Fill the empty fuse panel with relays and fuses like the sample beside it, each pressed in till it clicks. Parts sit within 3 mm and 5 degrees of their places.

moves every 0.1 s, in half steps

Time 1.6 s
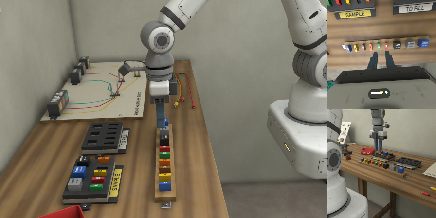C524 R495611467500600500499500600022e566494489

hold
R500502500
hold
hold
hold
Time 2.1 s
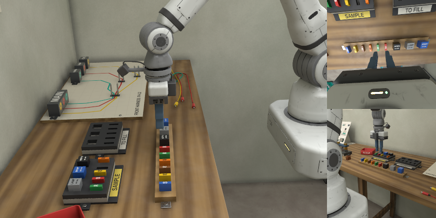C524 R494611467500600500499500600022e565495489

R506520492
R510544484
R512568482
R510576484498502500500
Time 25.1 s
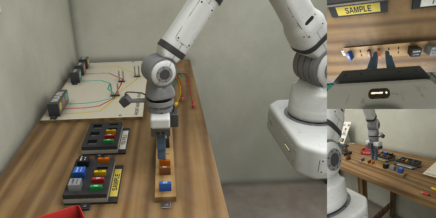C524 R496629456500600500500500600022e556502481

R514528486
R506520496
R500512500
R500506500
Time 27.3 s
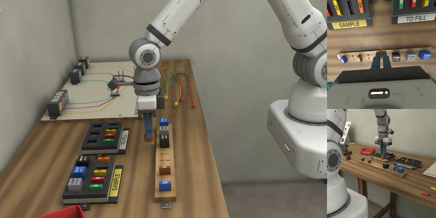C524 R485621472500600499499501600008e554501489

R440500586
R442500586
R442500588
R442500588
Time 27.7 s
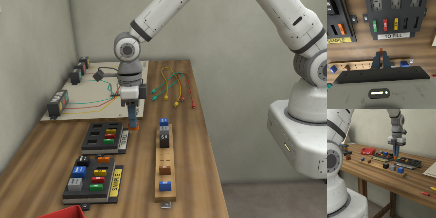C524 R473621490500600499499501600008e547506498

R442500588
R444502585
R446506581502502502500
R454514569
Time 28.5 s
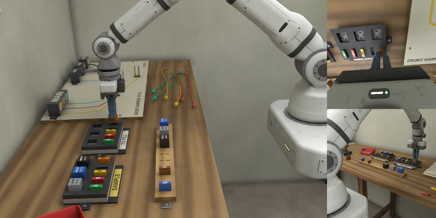C524 R456627515500600500500500600008e535517509

R500506500
R500502500
hold
hold
hold
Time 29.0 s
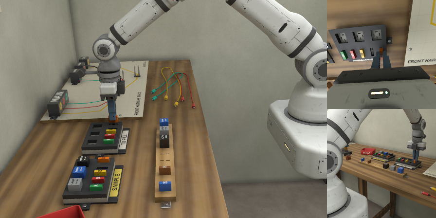C524 R456628515500600500500500600008e534518509

R502506500
R502514500
R500518500
R500520500
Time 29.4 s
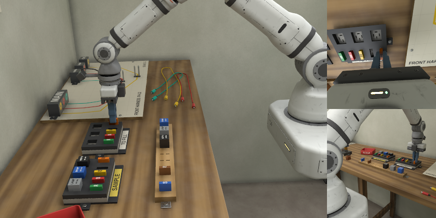C524 R456630515500600500500500600008e533519509

R500524500
R502532500
R502540500
R502548500
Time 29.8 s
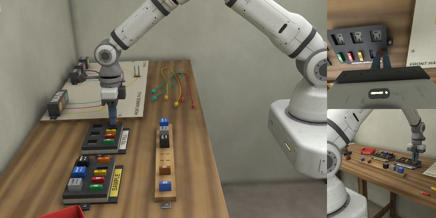C524 R456632515498600500500500600008e533520509

R502548500
R502540500
R502530500
R502516500
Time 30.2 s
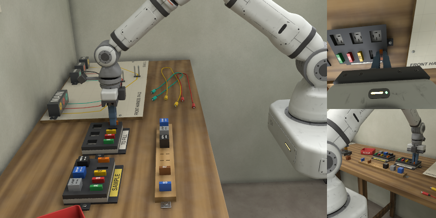C524 R456633515499600500500500600008e532520509

R502506500
R502498500
R502496500
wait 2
R502498500500500498534
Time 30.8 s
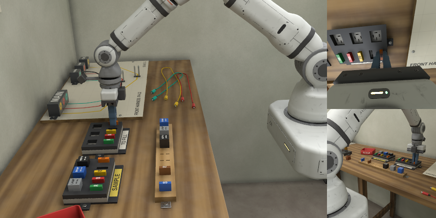C524 R456633515499600500500500600008e533520509

hold
hold
hold
hold
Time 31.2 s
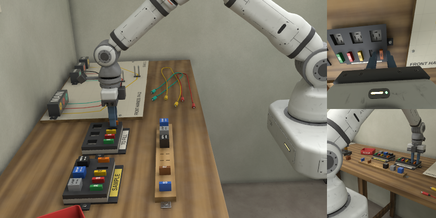C524 R456632515500600500500500600031e533520509

R500496500
R500488500
R504478498
R522470491
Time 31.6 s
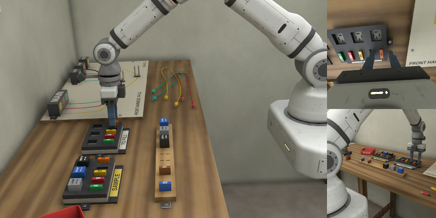C524 R456630515500600500500500600042e534519509

R546464481
R571472468
R591484460
R601494455
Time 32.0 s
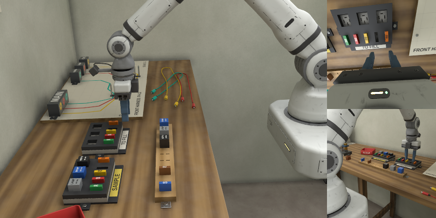C524 R470625509500600500500500600042e544508506

R601498455
R597504457
R591510460
R571520468
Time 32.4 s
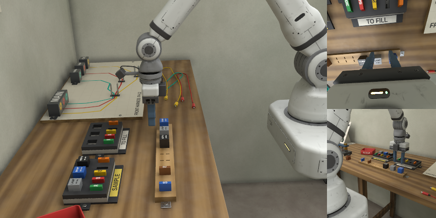C524 R490625500499600500500500600042e556499502

R549528479
R524532489
R508528496
R500518500
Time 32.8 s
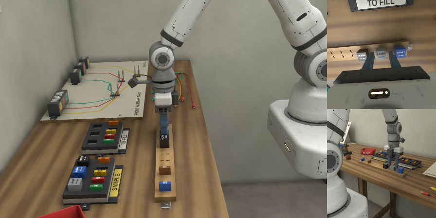C524 R497631497500600500500500600042e555499500

R500510500
hold
R500500500
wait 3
R500500500500498500460
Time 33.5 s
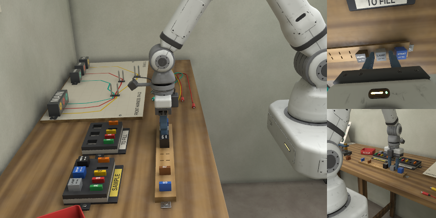C524 R497632497500600500500500600042e555500500

R500500500500498500460
R500500500500500500460
hold
hold
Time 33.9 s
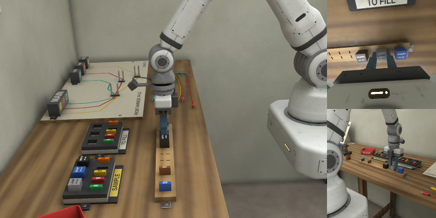C524 R497632497500600500500500600027e554500500

hold
R500492500
R502478500
R492464498
R474452495
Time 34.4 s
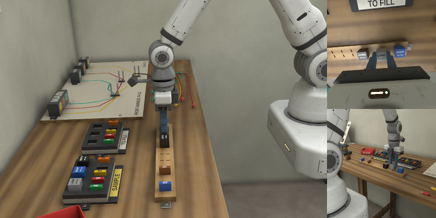C524 R496628497500600500500500600027e557498500

R446454489
R418466484
R399482481
R391492479
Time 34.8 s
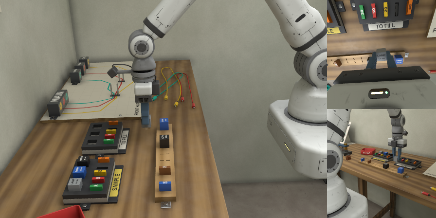C524 R481621494500600500500500600027e552502499

R391498479
R391500479
R393502479
R397506479
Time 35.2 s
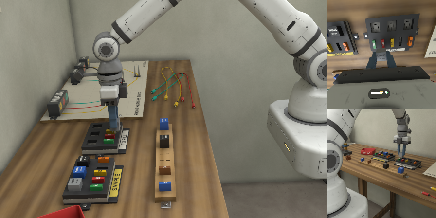C524 R458621489501600500500500600027e538514497

R412514482
R434522488
R462524493
R484522496
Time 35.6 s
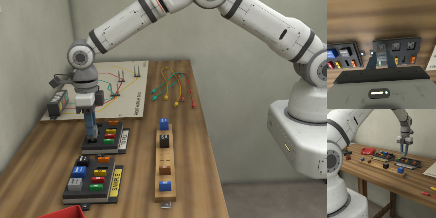C524 R443625487500600500500500600027e528527495

R496516498
hold
R502502502
hold
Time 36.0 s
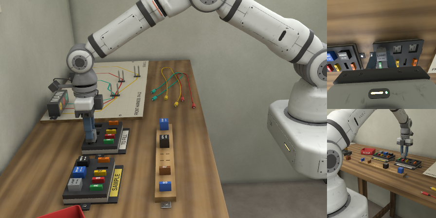C524 R443628486500600500500500600027e527528495

hold
hold
R500502500
R500504502
R500508502
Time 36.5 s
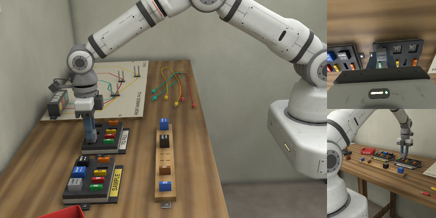C524 R443628487500600500500500600027e527528495

R500510500
R500514500
R500518500
R500524500
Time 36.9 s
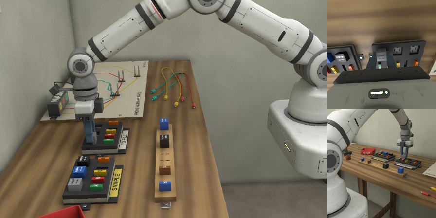C524 R443630487500600500500500600027e526529495

R500534500
R502542500
R502548500
R500550500
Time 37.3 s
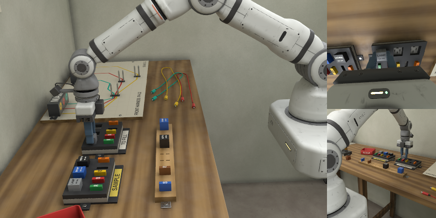C524 R443631487498600500500500600027e525530495

R500548500
R500530500
R502516500
R502506500
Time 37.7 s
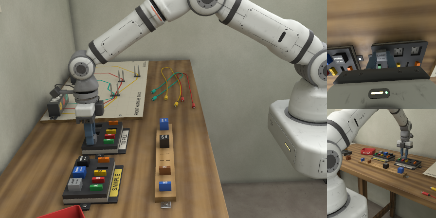C524 R443632487499600500500500600027e525530495

R502498500
R502496500
hold
hold
R502498500500500498515
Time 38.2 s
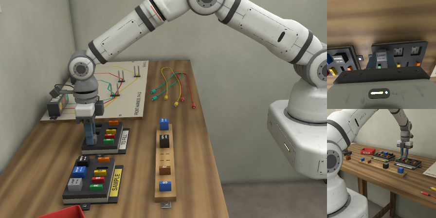C524 R443632487499600500500500600027e526530495

hold
R502500500
R500500500
R500500500
